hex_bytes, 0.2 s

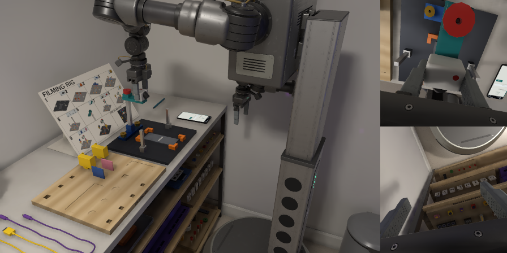R 236 677 1333, 0 100 0, -51 0 -86, 110. L -212 487 1178, -2 100 0, 43 0 90, 49. Base. Camera 703, -1 48 88, 100 2 0

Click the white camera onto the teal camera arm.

8008008008008008000007FF8027A5800800800A44800800800
